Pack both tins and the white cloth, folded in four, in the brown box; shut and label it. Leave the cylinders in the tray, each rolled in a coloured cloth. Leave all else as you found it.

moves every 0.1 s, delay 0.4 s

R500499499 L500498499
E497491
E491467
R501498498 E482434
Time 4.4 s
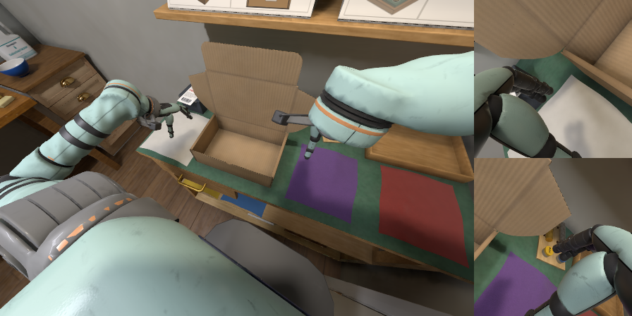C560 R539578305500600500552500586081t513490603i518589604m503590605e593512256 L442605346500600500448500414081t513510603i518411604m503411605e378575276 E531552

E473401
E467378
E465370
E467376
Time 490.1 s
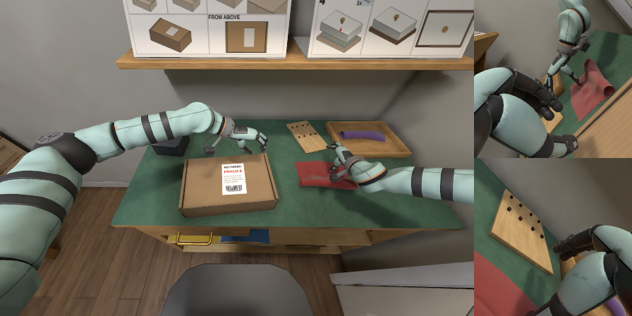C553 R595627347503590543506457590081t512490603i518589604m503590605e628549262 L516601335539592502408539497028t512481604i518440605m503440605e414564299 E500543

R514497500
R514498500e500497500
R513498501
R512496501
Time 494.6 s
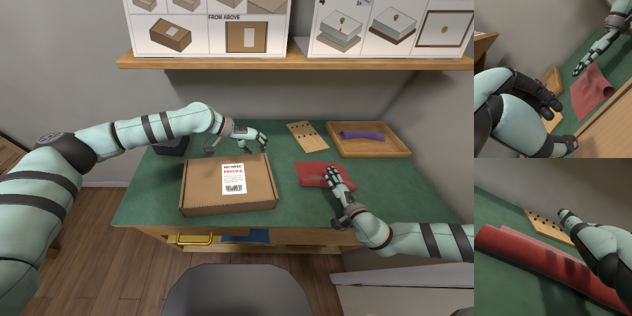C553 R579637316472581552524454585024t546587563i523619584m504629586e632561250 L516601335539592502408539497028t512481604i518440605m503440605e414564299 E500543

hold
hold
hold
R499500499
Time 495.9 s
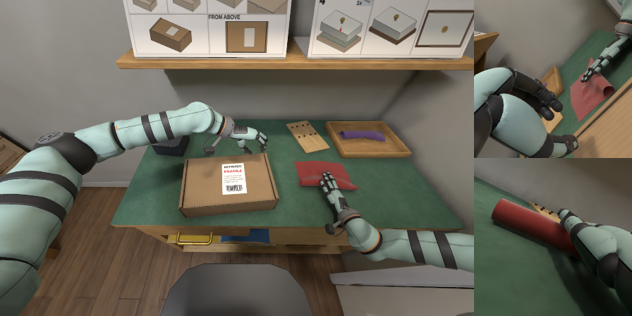C553 R579643315472580552524453585025t546587563i523620582m504630585e631566249 L516600335539592502408539497028t512481604i518440605m503440605e414564299 E500543

Ri500502495m498498503
Ri500502495
Ri500502494
Ri500501498m498496505
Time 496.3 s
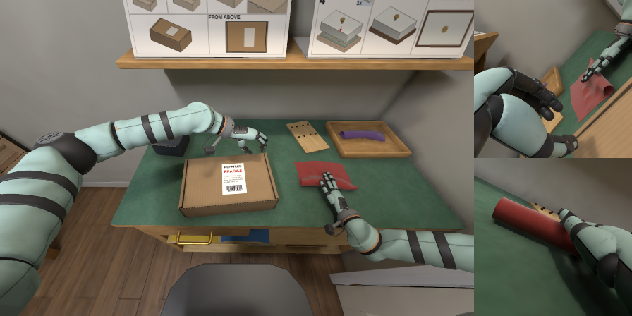C553 R579643315472580552524453585026t546587563i522622580m504630584e631567249 L516600335539592502408539497028t512481604i518440605m503440605e414564299 E500543

Ri500499500m498495506
R499501498i500498504
R499501496m498495506
R499501493i500498503m498494506
R499500492m498494507
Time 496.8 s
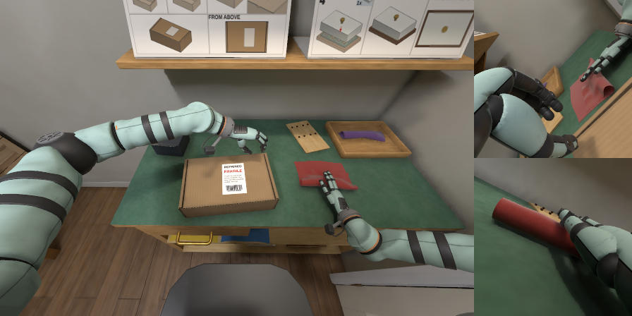C553 R579643315472580552524453585027t546587563i522623577m504631583e631567249 L516600335539592502408539497028t512481604i518440605m503440605e414564300 E500543

R499500493i500500499
R499501493i500500499m499495506
R499501492i501500500
R499501492i500500501
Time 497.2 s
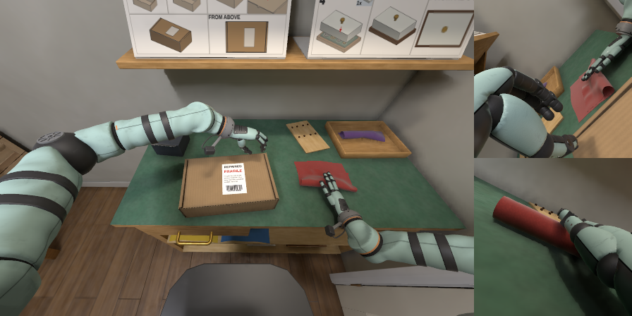C553 R579643313472580553524453585026t546587563i522621581m504630584e632567248 L516600335539592502408539497028t512481604i518440605m503440605e414564300 E500543

R499501493
R499501493m497493508
R498501492m496493508
R498501492m495492509
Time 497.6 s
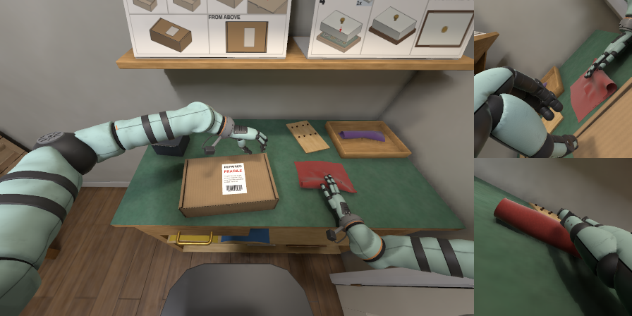C553 R579643311472580553524453585026t546587563i523621581m505630584e632567247 L516600335539592502408539497028t512481604i518440605m503440605e414564300 E500543

R499502493m495491509
R500502492m496493508
R500501495m496493508
Rm501502498
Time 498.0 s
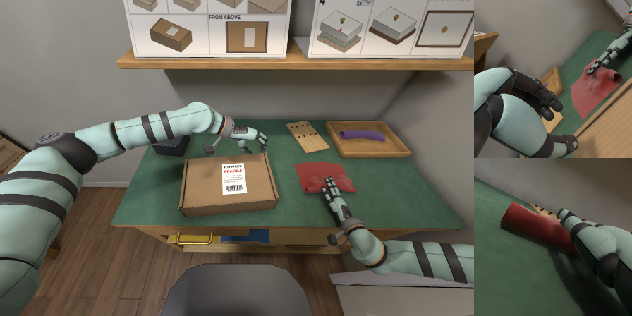C553 R578643308472580554524451584027t546587563i523622580m506631583e633567246 L516600335539592502408539497028t512481604i518440605m503440605e415564300 E500543

R499498498m501503497
hold
R499498499m501502498
hold
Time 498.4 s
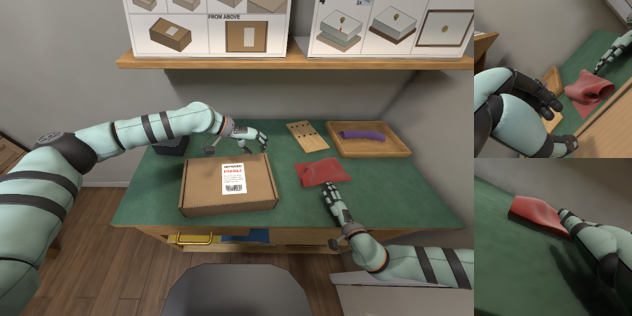C553 R578644305472580552524453585023t546587563i522621581m502625589e632567244 L516600335539592501408539497028t512481604i518440605m503440605e414564299 E500543

hold
hold
hold
hold
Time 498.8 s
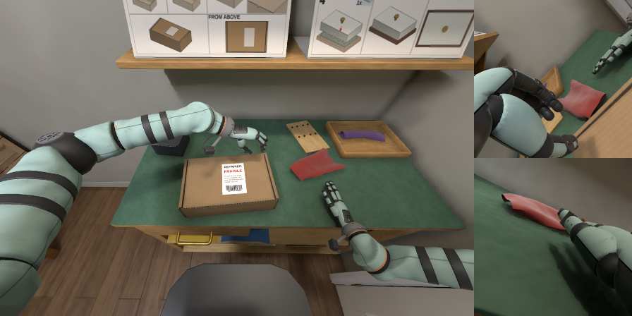C553 R578643305471581552524454585025t546587563i522621582m503628586e633566244 L516600335539592502408539497028t512481604i518440605m503440605e414564299 E500543

hold
hold
Re501504492
Re502509482
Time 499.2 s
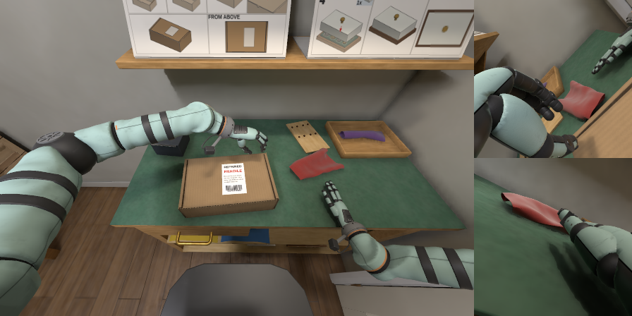C553 R578643305471581552524454585025t546587563i522621582m504629586e633566244 L516600335539592502408539497028t512481604i518440605m503440605e414564299 E500543

Re501512478
Re500514475
R499498499e499515474
Re498516473
Re496518472
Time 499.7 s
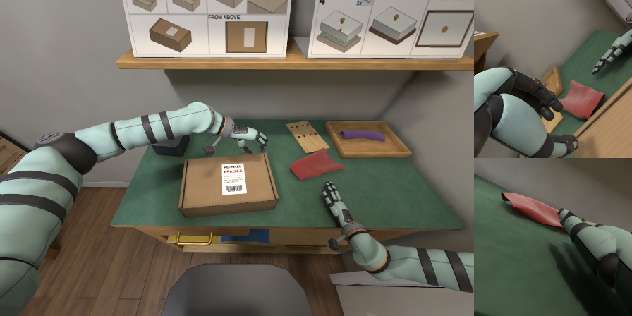C553 R578644305471581552524454585025t546587563i522621582m504629586e633569238 L516601335539592501408539497028t512481604i518440605m503440605e414564299 E500543

Re494519471
Re491521470
R500496499500499500500e491517475
R499489499499498498500e500499492
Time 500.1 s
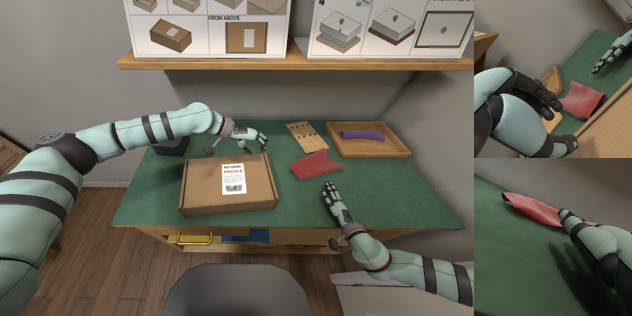C553 R578644305471581551524454586025t546587563i522621582m504629586e632576226 L516601335539592501408539497028t512481604i518440605m503440605e414564299 E500543

R499481503497496497500e508482509
R500477510495494495500e511471523
R501477517493492494500
R502479524492490493500
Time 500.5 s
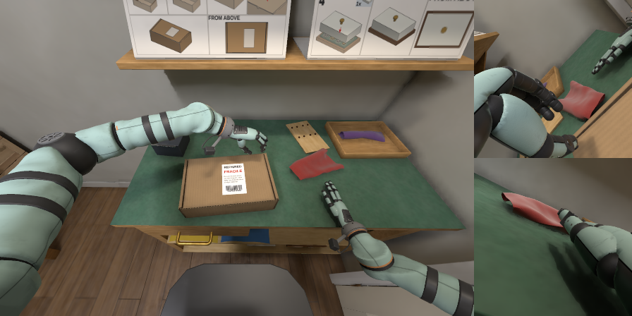C553 R578643305471581550523455586025t546587563i522621582m504629586e630581217 L516601335539592502408539497028t512481604i518440605m503440605e414564300 E500543

R502481528492490493500
R502481530492490492500
R502482530492490492500
R502483531492490493500
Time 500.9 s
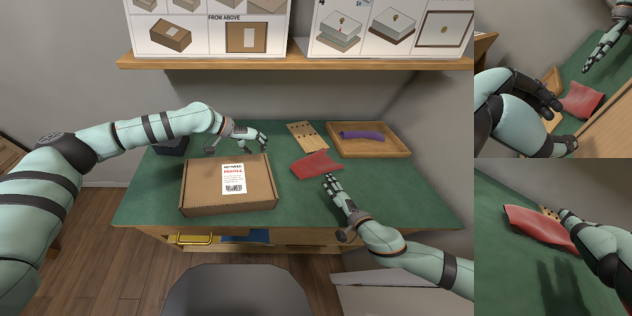C553 R578634311473588540511461592025t546587563i522621582m504629586e635566229 L516601335539592502408539497028t512481604i518440605m503440605e414564299 E500543

R500485531493490492500
R498487530493489492500
R497489530493489492500
R495489531494489492500
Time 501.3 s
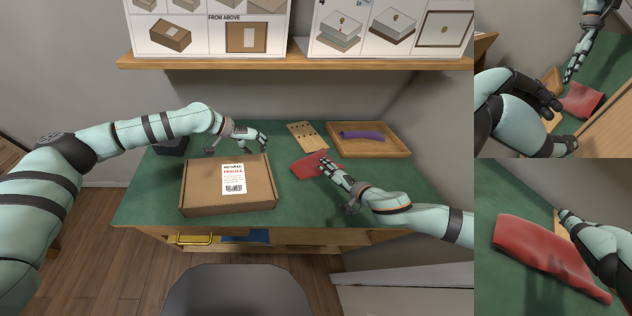C553 R580627324479594525492473596025t546587563i522621582m504629586e634555244 L516601335539592502408539497028t512481604i518440605m503440605e414564299 E500543

R494490530494489492500
R495491528494490492500
R495492524495491492500e483492530
R496493518496493494500
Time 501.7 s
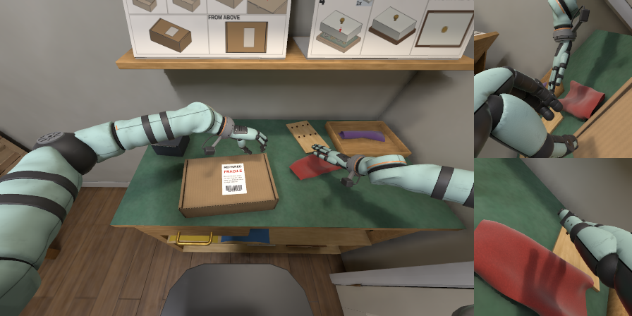C553 R580623337487598512474485595025t546587563i522621582m504629586e629548259 L516601335539592502408539497028t512481604i518440605m503440605e414564299 E500543

R497494512497495496500
hold
hold
R499498499
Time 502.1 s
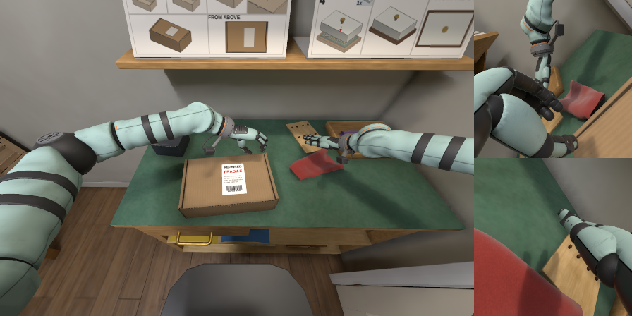C553 R578621349498600502459497591025t546587563i522621582m504629586e623545271 L516601335539592501408539497028t512481604i518440605m503440605e414564299 E500543

Rt505497501i500498502
Rt518480512i498490510m500493507
Rt517455528i497482516m500483514
Rt495431538i496475518m500470517
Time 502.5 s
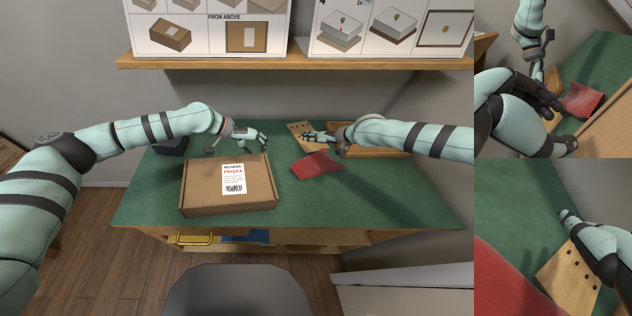C553 R578620351500600500456500590025t546587563i522621582m504629586e622545272 L516600334539592502408539497028t512481604i518440605m503440605e414564299 E500543

Rt457420532m500469513
Rt451440518i498484508
Rt466467504m500488502
Rt486484497
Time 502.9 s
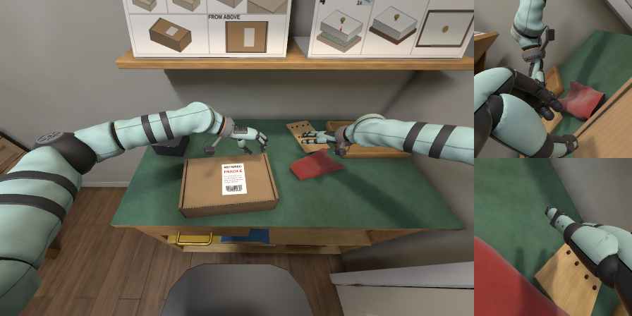C553 R578620351500600500456500590038t564563579i520609593m504618595e622545272 L516601335539592501408539497028t512481604i518440605m503440605e414564299 E500543

Rt492493498
hold
hold
hold
